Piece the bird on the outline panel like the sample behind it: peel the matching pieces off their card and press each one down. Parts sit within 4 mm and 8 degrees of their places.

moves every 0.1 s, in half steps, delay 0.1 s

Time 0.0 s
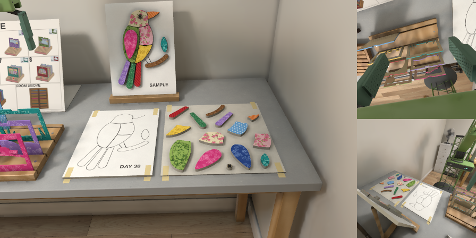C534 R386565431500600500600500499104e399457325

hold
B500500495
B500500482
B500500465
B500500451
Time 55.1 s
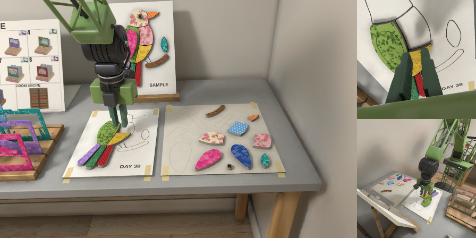C534 R457621417500600500599500485027e443475338

R610494484500506500500
R612498483500506500500
R609500482500504500500
R609500482499504498500
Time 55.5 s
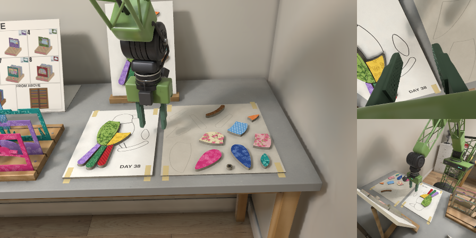C534 R478620414499600500598501481050e454475335

R609500482499506498500
R609502482500506500500
R611502481500506500500
R610500484500506500500
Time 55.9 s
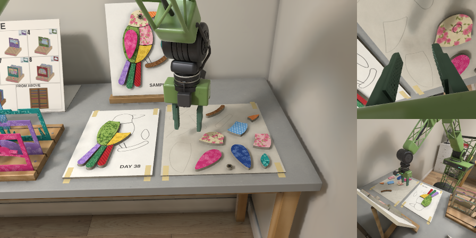C534 R502620410500600500597500477050e469477332

R610500484500506500500
R611500481502506499500
R609500482501504497500
R607502483499504498500
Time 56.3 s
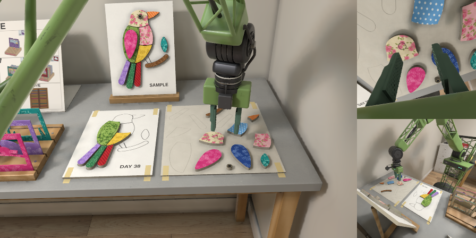C534 R526620406500600500596501473050e484481328

R595506486500506500500
R579510487500506500500
R553512491500504500500
R533512496500504500500
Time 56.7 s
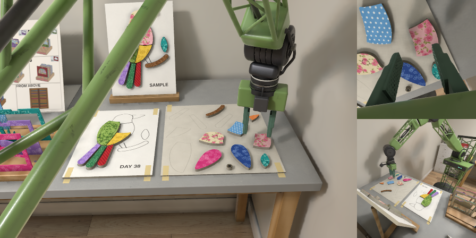C534 R546622403499600500595500469050e497487326

R515506498
hold
hold
hold
R500512500
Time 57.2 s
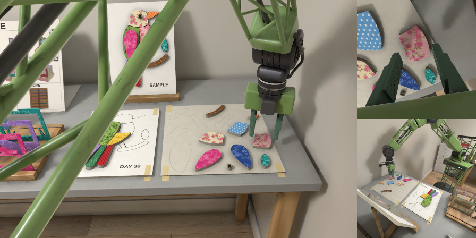C534 R549623403499600500595501468050e499489325

R500524500
R501528502
R500520500
R500512500
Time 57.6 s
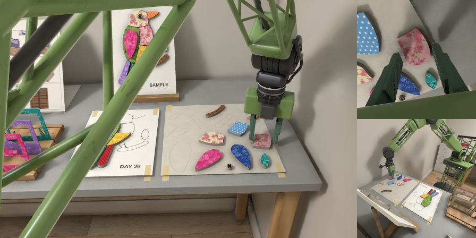C534 R549628403499600500595500468050e500492327

hold
hold
R500500500500500500486
hold
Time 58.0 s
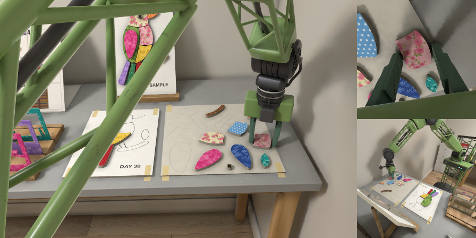C534 R549629403499600500595500468050e500493327

hold
hold
hold
R500500500502500499493
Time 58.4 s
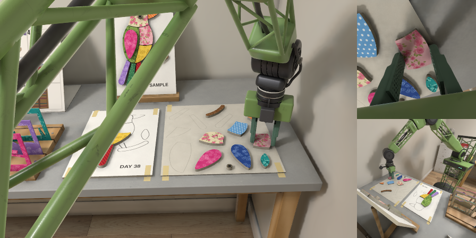C534 R549629403499600500595500468042e500493327

R500500500502500499504
hold
hold
hold
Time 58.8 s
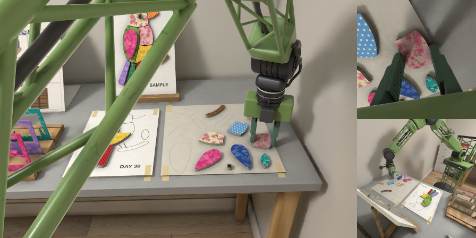C534 R549629403500600501595500468042e500492327

hold
R500496500
R498492501
R489484502500498500500
R475478506
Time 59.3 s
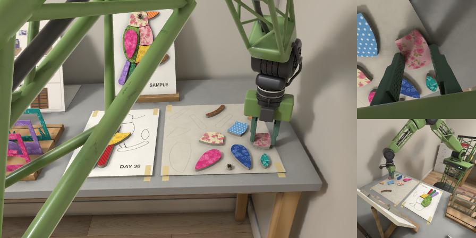C534 R549628403500600501595500468042e500492327

R454474510497496499500
R436476514497494499500
R418478520500492500500
R409482521501492502500
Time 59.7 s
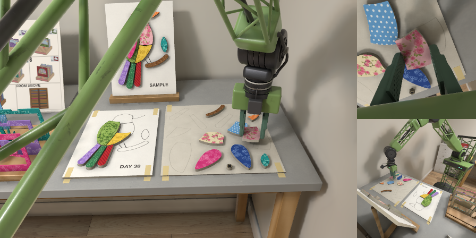C534 R537622405500600500596500472042e491485328

R403492522500494500500
R402496521500494500500
R403498522500494500500
R405500521498494501500
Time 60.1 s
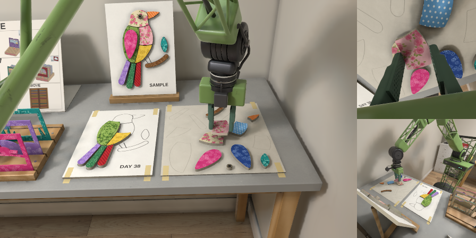C534 R519620409501600500597500476042e481481330

R403502522499492503500
R402500521501492502500
R403500522500494500500
R403498522500494500500
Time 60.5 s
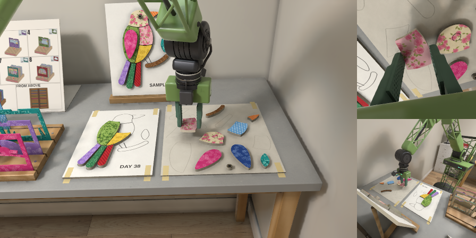C534 R497621414500600500598500481042e468479334

R403500522500492500500
R405500521500492500500
R403504522500494500500
R407508520501494502500
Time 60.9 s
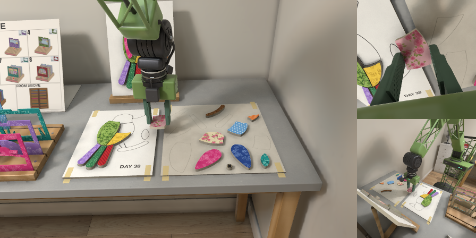C534 R476621419500600500599500487042e455478337

R417514518501494502500
R432516516500494500500
R451514512500494500500
R469510507501494502500
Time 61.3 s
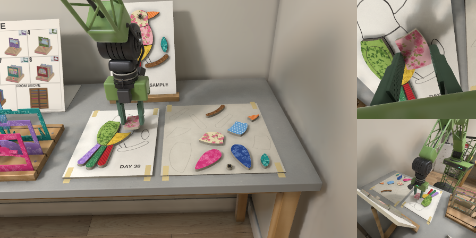C534 R458623423500600500600500491042e443480341

R488506503
hold
hold
hold
